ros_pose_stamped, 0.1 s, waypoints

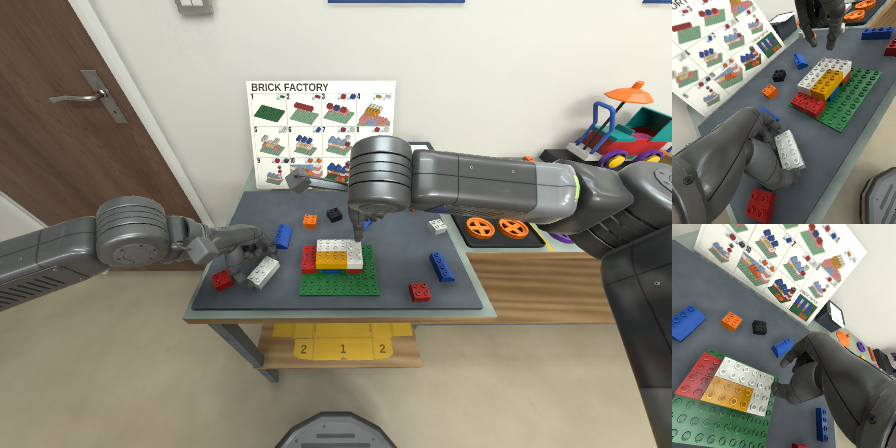R 500 -48 97, 0 0 -100, 99 -14 0, 15, tips 15 26 125, 15 67 126, 6 44 74, -10 40 66, -22 39 59. L 441 154 37, -12 -23 -97, -89 46 0, 38, tips 15 -10 124, 15 -84 125, 6 -43 72, -10 -40 64, -21 -39 58. Base. Head 0 34. Camera 183 1 436, 70 0 -72, 0 -100 0
right_pose: {position: {x: 0.5000, y: -0.0475, z: 0.0975}, orientation: {x: -0.754, y: -0.657, z: 0.001, w: 0.001}}
right_gripper: {position: 0.0146}
right_thumb: {thumb_x: 0.0151, thumb_y: 0.0259, thumb_z: 0.1250}
right_index: {index_x: 0.0150, index_y: 0.0671, index_z: 0.1256}
right_middle: {middle_x: 0.0064, middle_y: 0.0439, middle_z: 0.0741}
right_ring: {ring_x: -0.0097, ring_y: 0.0398, ring_z: 0.0661}
right_little: {little_x: -0.0218, little_y: 0.0395, little_z: 0.0591}
left_pose: {position: {x: 0.4414, y: 0.1540, z: 0.0370}, orientation: {x: 0.513, y: -0.849, z: 0.068, w: 0.111}}
left_gripper: {position: 0.0385}
left_thumb: {thumb_x: 0.0149, thumb_y: -0.0101, thumb_z: 0.1241}
left_index: {index_x: 0.0146, index_y: -0.0838, index_z: 0.1253}
left_middle: {middle_x: 0.0059, middle_y: -0.0434, middle_z: 0.0723}
left_ring: {ring_x: -0.0097, ring_y: -0.0403, ring_z: 0.0642}
left_little: {little_x: -0.0210, little_y: -0.0393, little_z: 0.0577}
base: {forward: 0.0000, left: 0.0000, turn_left: 0.000}
head: {pan: -0.002, tilt: 0.595}

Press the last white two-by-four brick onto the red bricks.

right_pose: {position: {x: 0.5338, y: -0.0528, z: 0.0930}, orientation: {x: -0.809, y: -0.588, z: 0.000, w: 0.001}}
right_thumb: {thumb_x: 0.0151, thumb_y: 0.0246, thumb_z: 0.1244}
right_index: {index_x: 0.0149, index_y: 0.0689, index_z: 0.1256}
right_middle: {middle_x: 0.0063, middle_y: 0.0439, middle_z: 0.0742}
right_ring: {ring_x: -0.0095, ring_y: 0.0406, ring_z: 0.0654}
right_little: {little_x: -0.0216, little_y: 0.0397, little_z: 0.0583}
left_pose: {position: {x: 0.4414, y: 0.1492, z: 0.0490}, orientation: {x: 0.513, y: -0.849, z: 0.069, w: 0.110}}
left_gripper: {position: 0.0235}
left_thumb: {thumb_x: 0.0159, thumb_y: -0.0251, thumb_z: 0.1231}
left_index: {index_x: 0.0161, index_y: -0.0693, index_z: 0.1243}
left_middle: {middle_x: 0.0058, middle_y: -0.0433, middle_z: 0.0707}
left_ring: {ring_x: -0.0097, ring_y: -0.0404, ring_z: 0.0625}
left_little: {little_x: -0.0206, little_y: -0.0393, little_z: 0.0566}
base: {forward: -0.0001, left: 0.0004, turn_left: 0.000}
head: {pan: -0.018, tilt: 0.599}
